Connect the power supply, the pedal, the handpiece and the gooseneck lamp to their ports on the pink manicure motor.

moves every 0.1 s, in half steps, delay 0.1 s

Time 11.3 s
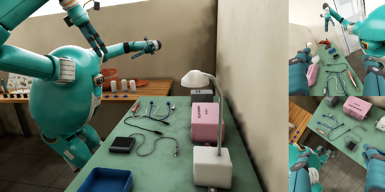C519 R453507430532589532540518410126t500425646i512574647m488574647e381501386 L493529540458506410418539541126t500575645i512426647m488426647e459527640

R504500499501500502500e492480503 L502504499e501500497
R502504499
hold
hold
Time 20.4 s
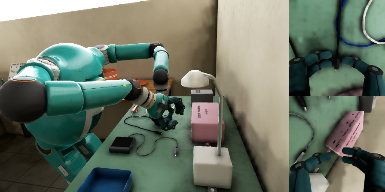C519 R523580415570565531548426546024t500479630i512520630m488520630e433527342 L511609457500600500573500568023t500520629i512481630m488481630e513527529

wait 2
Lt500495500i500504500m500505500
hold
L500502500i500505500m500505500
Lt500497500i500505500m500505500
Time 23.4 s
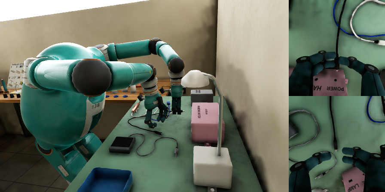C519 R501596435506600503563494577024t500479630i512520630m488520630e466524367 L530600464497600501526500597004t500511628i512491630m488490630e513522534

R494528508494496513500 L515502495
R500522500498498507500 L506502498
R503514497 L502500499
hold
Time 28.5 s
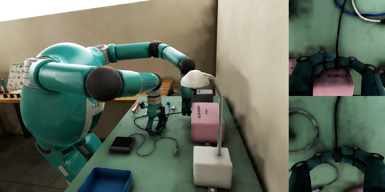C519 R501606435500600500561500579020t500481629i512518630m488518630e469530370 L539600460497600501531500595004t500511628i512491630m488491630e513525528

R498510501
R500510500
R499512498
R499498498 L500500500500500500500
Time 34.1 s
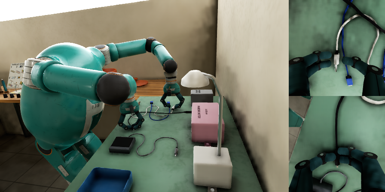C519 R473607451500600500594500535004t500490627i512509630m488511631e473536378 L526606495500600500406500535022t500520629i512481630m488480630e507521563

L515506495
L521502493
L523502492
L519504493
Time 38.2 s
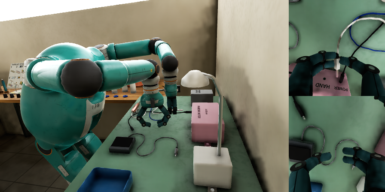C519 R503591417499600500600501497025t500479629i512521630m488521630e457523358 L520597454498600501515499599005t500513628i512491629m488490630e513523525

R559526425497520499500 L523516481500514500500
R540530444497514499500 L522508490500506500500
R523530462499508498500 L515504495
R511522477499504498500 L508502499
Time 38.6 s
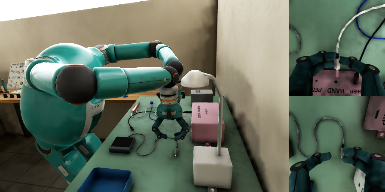C519 R514596402500600500599500484025t500479629i512521630m488521630e456526356 L525600450497600501525500597005t500513628i512491629m488490630e513525522

R502514489
R499506498 L500500500
hold
hold
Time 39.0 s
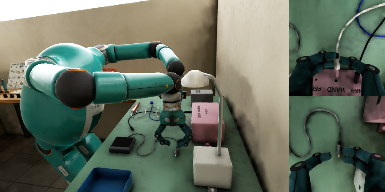C519 R515599400500600500599500483025t500479629i512521630m488521630e456527356 L525600450497600501525500597005t500513628i512491629m488490630e513525522

hold
L502500499500506500500
R500500500 L506500500500510500500
L508500499500508500500
L508500499500504500500
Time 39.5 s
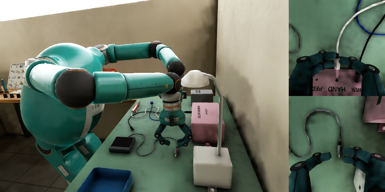C519 R515599400500600500599500483025t500479629i512521630m488521630e456527356 L526600450497600501529500596005t500513628i512491629m488490630e513526521

L508500497
L508500497
L509500497
L512500498
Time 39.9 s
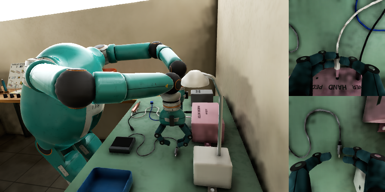C519 R515599400500600500599500483025t500479629i512521630m488521630e456527356 L528600449497600501530500595005t500513628i512491629m488490630e513526520

L512500498
L510500499
L510500499
L511500496
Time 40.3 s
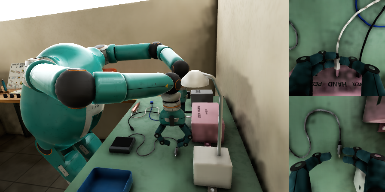C519 R515599400500600500599500483025t500479629i512521630m488521630e456527356 L530600449497600501530500595005t500513628i512491629m488490630e513526519

L511500496
L512500498
L514498497
L516498497499500498500
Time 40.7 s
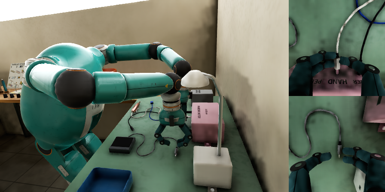C519 R515599400500600500599500483025t500479629i512521630m488521630e456527356 L532600448497600501530500595005t500513628i512491630m488490630e512527518

L514500497
L516500497
L520498495
L521498495
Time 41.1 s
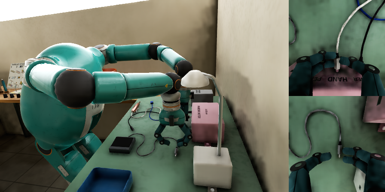C519 R515599400500600500599500483025t500479629i512521630m488521630e456527356 L534600448498600501531500595005t500513628i512491630m488490630e512527517

L521498495
L520498495
L520498495
L521498495
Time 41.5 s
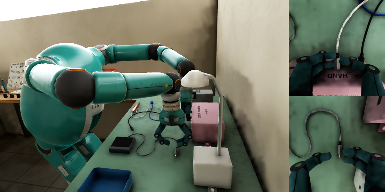C519 R515599400500600500599500483025t500479629i512521630m488521630e456527356 L536600447498600501531500595005t500513628i512491630m488490630e512528516

L526498495
L530498494
hold
L504500499500500500500
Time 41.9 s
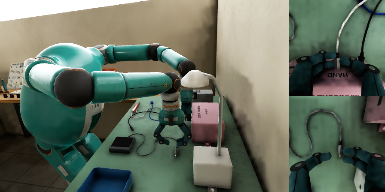C519 R514599400500600500599499483025t500479629i512521630m488521630e456527356 L536600447497600501531500595005t500513628i512491630m488490630e512528515

hold
hold
hold
hold
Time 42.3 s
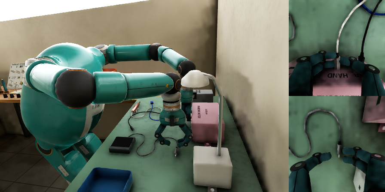C519 R515599400500600500599500483025t500479629i512521630m488521630e456527356 L536600447497600501531500595005t500513628i512491630m488490630e512528516

hold
L502498499499498498500
L496498501
L496498501
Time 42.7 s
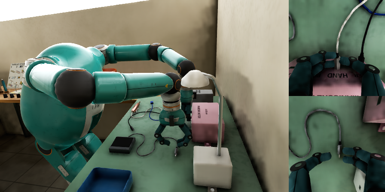C519 R515599400500600500599500483025t500479629i512521630m488521630e456527356 L536600447498600501531500595005t500513628i512491630m488490630e512528516

hold
hold
R503504503500504500500t500501500i500499500
R508510504500508500500t500504498i500497499m500497499
R508520506500510500500t500501499i500499500m500499500
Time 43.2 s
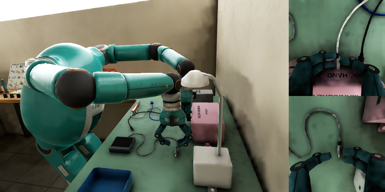C519 R515599400500600500598500482024t500479629i512520630m488521630e456527356 L536600447498600501530500595005t500513628i512491630m488490630e512528517

R508526506500510500500t500504498i500497499m500496499
R506528504500506500500t500499501i500500501m500500501
R503526503
R502518499
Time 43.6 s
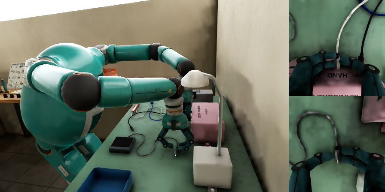C519 R517605401500600500597500476020t500482628i512518630m488518630e458531358 L536600447498600501530500595005t500513628i512491630m488490630e512528517

R500512500
hold
R498502501
hold
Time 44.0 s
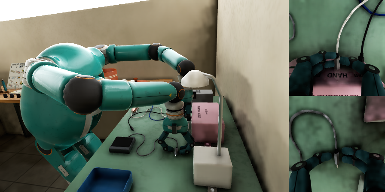C519 R517607401500600500597500476021t500480629i512519631m488519631e458532358 L536600447498600501530500595005t500513628i512491630m488490630e512528517

hold
R498502501500502500500t500505500i500495500m500495500
hold
Ri500495500m500495500
Rt500503500i500495500m500495500
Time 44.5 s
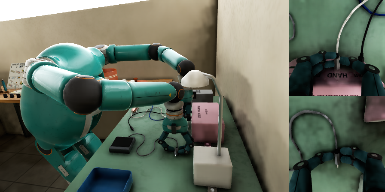C519 R517607402500600500597500475013t500485629i512514630m488515630e458532358 L536600447498600501530500595005t500513628i512491630m488490630e512528517

Ri500495500m500495500
Rt500503500i500495500m500495500
Rt500498500i500495500m500500501
Rt500501499i500499499m500499499
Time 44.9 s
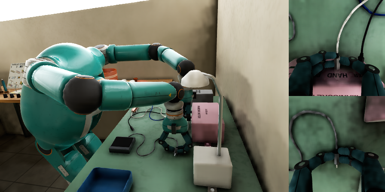C519 R517607402500600500597500475007t500486629i512510631m488511631e458532358 L536600447498600501530500595005t500513628i512491630m488490630e512528517

Rt500506496i500496497m500495497
Rt500511494i500494496m500492496
Rt500511493i500492495m500491495
Rt500511494i500491495m500490495
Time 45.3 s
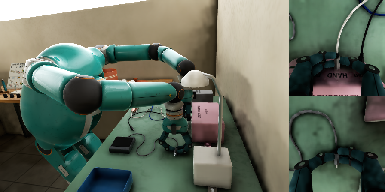C519 R517607402500600500597500475005t500488628i512509630m488510630e458532358 L536600447498600501530500595005t500513628i512491630m488490630e512528517

R500500500
R500498500t500515491i500487492m500486492 Lt500484489i500513492m500514491
R500492500t500516490i500485492m500485492 L498500501t500494496i500502497m500504496
R501480502500494500500t500516489m500484491 Lt500506500i500490500m500492499
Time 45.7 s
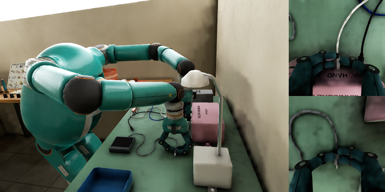C519 R517607401500600500597500475004t500489627i512509629m488510630e458532358 L536600447498600501530500595005t500513628i512491630m488490630e512528517

R501466508500486500500t500516489 L500500500t500512502i500486501m500488500
R501454515500476500500t500517489i500485491 L497496499t500513503i500486502m500487501
R502444523501460502500 L494492500t500508501i500492501m500492501
R501440534501446502500m500484490 L491486505t500503500i500497500m500497500
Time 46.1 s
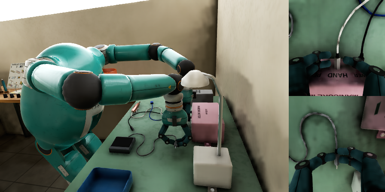C519 R517598404500600500600500494003t500489628i512508630m488510630e459528359 L535599447498600501531500595031t500525631i512477631m488477630e512527517

R501444546501436502500 L491478511497496499500t500500499
R503456556501430502500 L493470523494488494500t500499499m500501500
R504468566501426502500e531484536 L498468537487480487500t500499500
R503482571503426501500e533490539 L504470556481468483500
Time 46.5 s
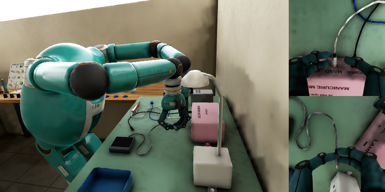C519 R518588416499600500590501543003t500489628i512508630m488510630e464524365 L534594452503600496523503597031t500525629i512477630m488477630e513523526

R502498573503426501500e534502543 L511472575476458479500
R502514573503428501500e533512546 L515476586469452477500
R503528569500428500500 L517482592462450477500
R507536557502436499500 L518482593459452480500
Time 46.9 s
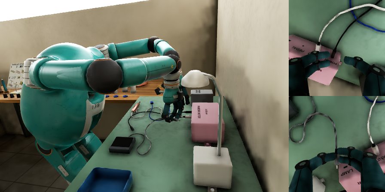C519 R518590431498600500554501584003t500489628i512508630m488510630e471526374 L538588469524595478491524597031t500524630i512477630m488477630e509520554

R514540540503446501500 L515484592458452483500
R522532522502462499500 L517482592456454483500
R527522510500476500500 L519482591452456485500e422496616
R524514502500488500500 L517484587452460489500e418492600
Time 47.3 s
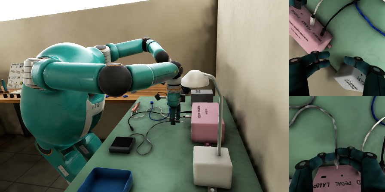C519 R523597437497600501527500596003t500489628i512508630m488510630e475531381 L542584488546580461465556575031t500524630i512477630m488477630e495520581

R520508497 L514486578457468492500
R513502495 L512488559466476493500
L507494538475484496500
L503496522486490496500
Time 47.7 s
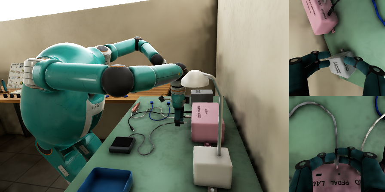C519 R525598437497600501525500597003t500489628i512508630m488510630e476532382 L545581500557567452457574552031t500524630i512477630m488477630e484519593

hold
hold
hold
R504500501
R507500502500498500500
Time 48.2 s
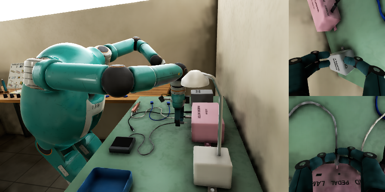C519 R525598437497600501525500597003t500489628i512508630m488510630e476532383 L545581502559564451456576547031t500524630i512477630m488477630e481519595

R510500503501496502500
R511500501499496503500
R511500501499496503500
R510500499
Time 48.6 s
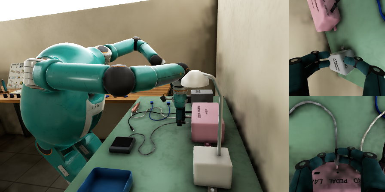C519 R527598437496600501523500597003t500489628i512508630m488510630e477532384 L545581502559564452456576547031t500524630i512477630m488477630e481519595

R508500499
R508498497
R508498497
R509500497
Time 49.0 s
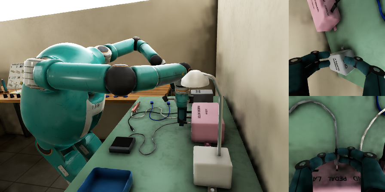C519 R529598437495600501522500598003t500489628i512508630m488510630e477532386 L545581502559564452456576547031t500524630i512477630m488477630e481519595

R511502496
R511500496
R511500496
R513500495
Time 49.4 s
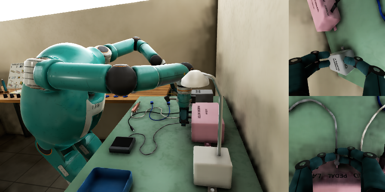C519 R531598436495600501522500598003t500489627i512509630m488510630e478532387 L545581502559564452456576547031t500524630i512477630m488477630e481519595

R515500495
R515500495
R519500493
R521500493
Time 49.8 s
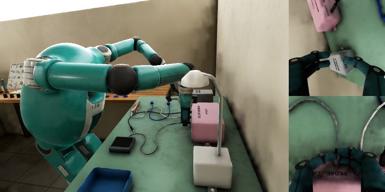C519 R533598436495600501522500598003t500489627i512509630m488510630e478533389 L545581502559564452456576547031t500524630i512477630m488477630e481519595

R525500491
R521500493
R525500491
R530500490
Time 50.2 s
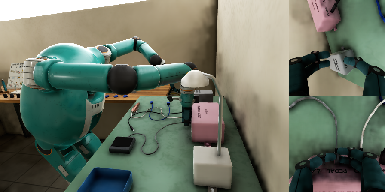C519 R534598436495600501521500598003t500489627i512509630m488510630e479533390 L545581502559564452456576547031t500524630i512477630m488477630e481519595

R504504499500500500500
R504502499
hold
R506500498500502500500
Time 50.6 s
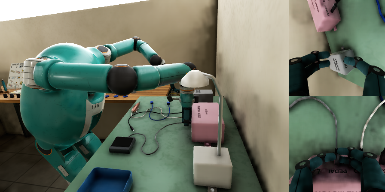C519 R534598436494600501521500598003t500489627i512509630m488510630e479533389 L545581502559564452456576547031t500524630i512477630m488477630e481519595

hold
hold
hold
R500500500499500498500
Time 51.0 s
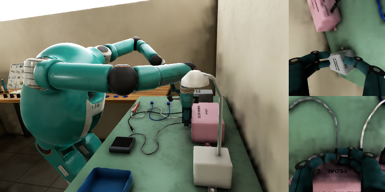C519 R534598436495600501522500598003t500489627i512509630m488510630e479533389 L545581502559564452456576547031t500524630i512477630m488477630e481519595

R496500499
hold
R496500501
R496500501
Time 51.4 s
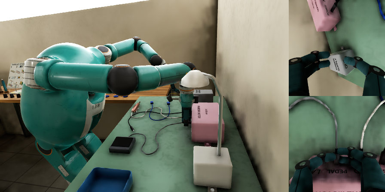C519 R534598436496600501522500598003t500489627i512509630m488510631e478533388 L545581502559564452456576547031t500524630i512477630m488477630e481519595

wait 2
Rt500510494i500491494m500490494
R498500501t500497500i500504498m500503498
R500500500t500488502i500513500m500512500
Rt500486503i500514501m500513500
R496496501t500488502i500512501m500511500
R492490503t500495501i500505501m500507501
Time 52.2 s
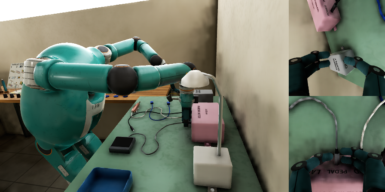C519 R533598436495600500522501598021t500480629i512518630m488518630e478533389 L545581502559564452456576547031t500524630i512477630m488477630e481519595

R488480508501496497500t500499500m500506501
R487474511502492493500m500503501
R486470515504480486500m500499500
R486472522505468477500t500501500
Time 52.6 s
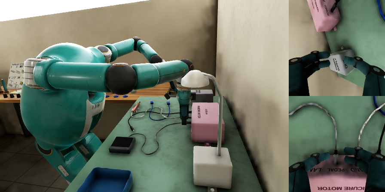C519 R531594437498600501519499598032t500475630i512523631m488525631e477531386 L545581502559564452456576547031t500524630i512477630m488477630e481519595

R489476529506456468500
R490482533504448463500e481488464
R492484537500444458500
R490484537497444454500
